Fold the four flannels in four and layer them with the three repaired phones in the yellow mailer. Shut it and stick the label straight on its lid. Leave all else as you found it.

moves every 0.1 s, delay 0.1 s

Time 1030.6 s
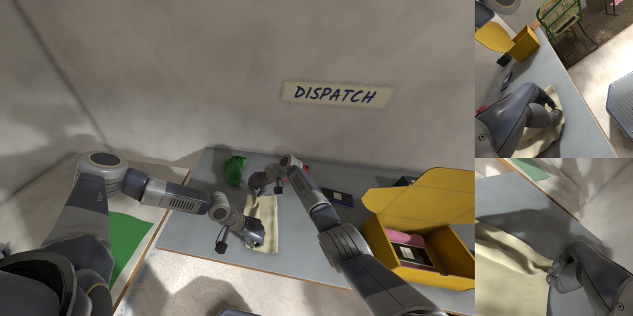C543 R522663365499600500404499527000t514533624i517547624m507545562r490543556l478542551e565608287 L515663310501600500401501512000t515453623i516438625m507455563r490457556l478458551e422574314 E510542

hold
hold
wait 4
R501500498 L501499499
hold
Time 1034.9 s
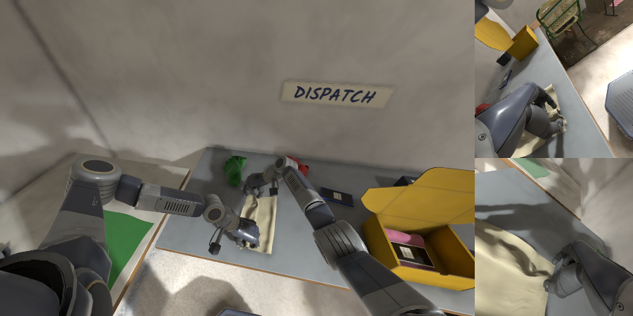C543 R519666366500600500404500528022t515521624i515573625m507543574r490540566l479539559e562607288 L511666311502600500401502512014t516474623i516433625m506456568r490459561l479460555e417577311 E510542

R503497495t500507499i501492499m500500498r500500498l500500498 Lt500500501i500501500r500500502
R504495493t500502500i500498500m499500500r500500501l501500500 Lm500500502l501500502
R504494492t501505499i501495499m500500499r500500499l500500499
R504496492t500499500i500502500m500500502r500500501l500500501 Lt500499500i500502500m500500501
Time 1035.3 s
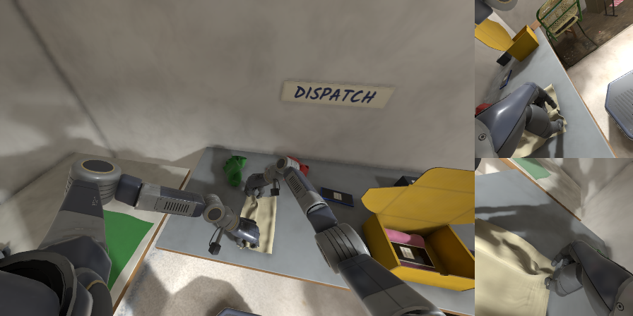C543 R520664364500600500404500528014t515526624i515567625m506543573r490540565l479539559e565610285 L511666311502600500401502512014t515474625i515433625m506457571r491459564l479460557e417577311 E510542

R504499492500501500500 Lm500500501r500500501
R504500491500502500500i499502501r500500501
R504501491500502500500 Li500502500
R503502492500502500500 Lt500499500
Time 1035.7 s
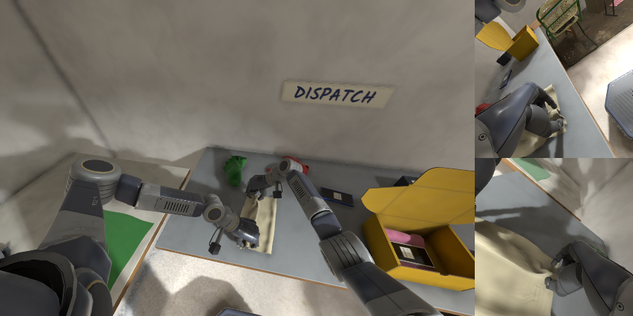C543 R522664361500600500404500529015t515526624i515569625m507543574r490540566l479539559e567613282 L511666311502600500401502512013t515473625i515434626m506457572r491459564l479460558e417577311 E510542

R502502493
R501501495 Lt500498500
Li500502500
hold
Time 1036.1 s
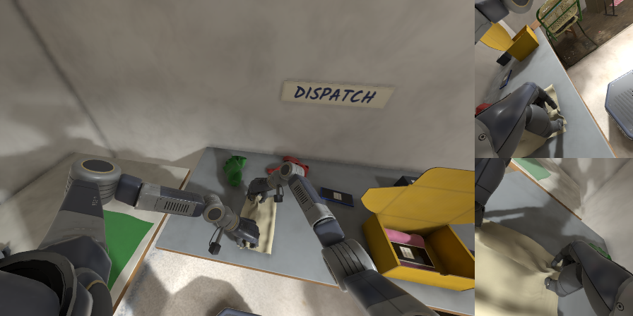C543 R522665359500600500405500531015t515526624i515568626m507543575r490540566l479539559e568615280 L511666311502600500401502512012t515473625i516435626m506457572r491459564l479460558e417577311 E510542

hold
Rt500504501i500495500 Lt500498500m500500501
Ri500494500 Li500502500
Rt500505500i500493500
Rt500506500i501493500 Lt500498499i500502499
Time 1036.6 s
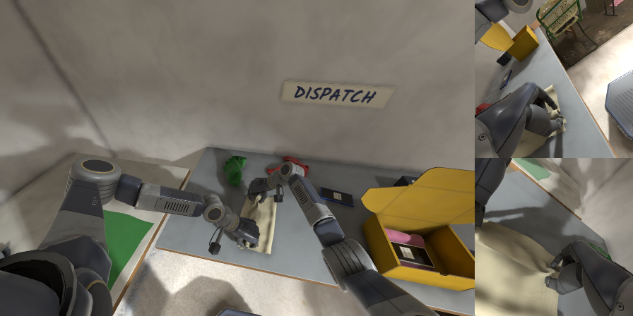C543 R522665359500600500405500531009t515529625i515563626m507543575r490540566l479539559e568615280 L511666311502600500401502512009t515471625i516437626m506457573r491459564l479460558e417577311 E510542

Rt500506500i501493500 Li500502499
Rt500505500i501493500 Lt500498500
Rt500506500i501493500
Rt500506499i501493499
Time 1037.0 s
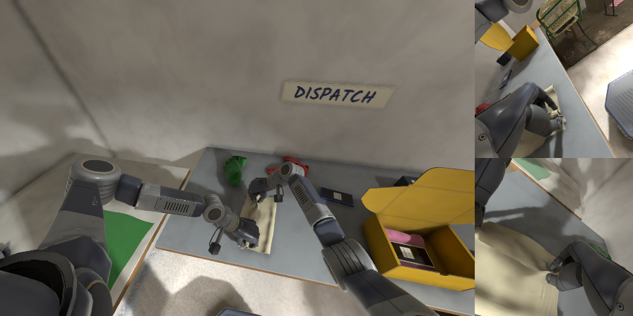C543 R522665359500600500405500531000t515535625i516556626m507543575r490540566l479539559e568615280 L511666311502600500401502512007t515470624i516439625m506457573r491459564l479460558e417577311 E510542

Rt500506499i501493498
Rt500506499i501494498
hold
Rt500503499i500497499
Rt500508497i501492497m500500498r500500499l500500499
Rt501512496i502487496m500500497r500500497l501500497
Rm500500497
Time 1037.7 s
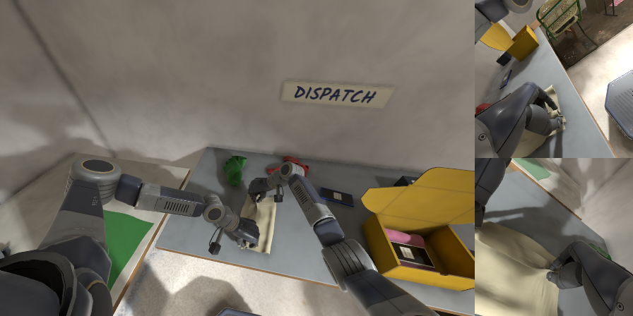C543 R522665359500600500405500531000t515538625i516553626m507543574r490540565l478539559e568615280 L511666311502600500401502512006t515469624i516439625m506457573r491459564l479460558e417577311 E510542

Rm500500497r500500497
Rm500500497r500500497l501500498
Rm500500497l500500498
Rm500500497r500500497l500500498
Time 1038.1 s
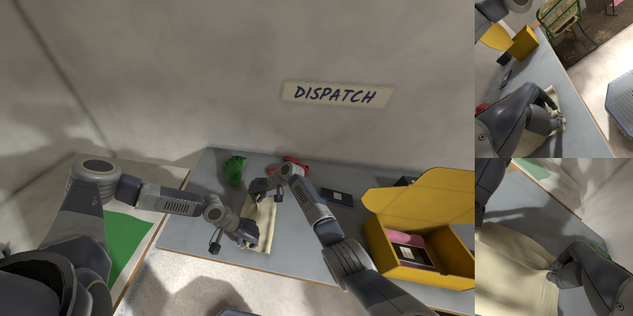C543 R522665359500600500405500531000t515537625i517552626m507543569r490540561l479539555e568615280 L511666311502600500401502512006t515469624i516439625m506457573r491459564l479460558e417577311 E510542

Rm500500497r500500497l500500498
Rm500500497l500501498
Rm500500497r500501497l500501498
Rm500500497l500501498
R500499499m500501498
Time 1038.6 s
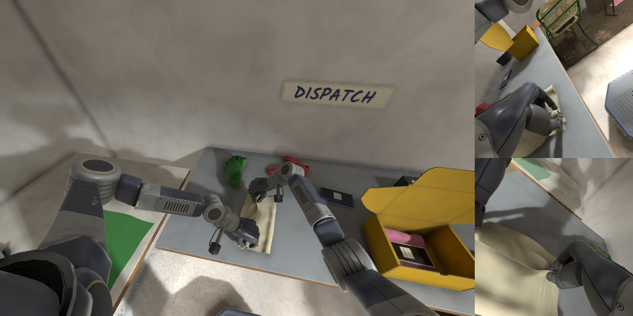C543 R522665359500600500405500531000t515537625i517552626m507543566r490540558l479540553e568615280 L511666311502600500401502512006t515469624i516439625m506457573r491459564l479460558e417577311 E510542

R499496499m500501498r499501499l500501499
R498491499m500501499
R498488500m500501499r499501499l500501499
R497487500r500502499
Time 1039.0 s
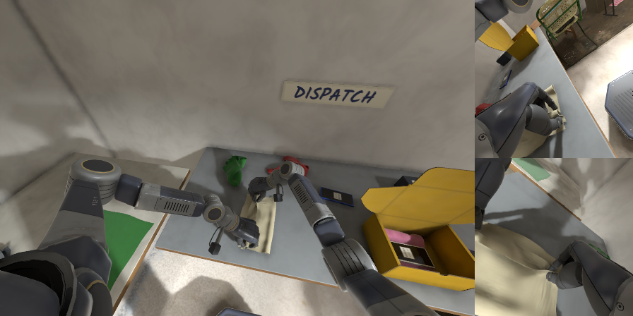C543 R522663359500600500405500531000t515537625i517552626m507544563r490542556l478541551e568615280 L511666311502600500401502512006t515469624i516439625m506457573r491459564l479460558e417577311 E510542

R497487500e503495504
R497487499
R498488499
R498490500
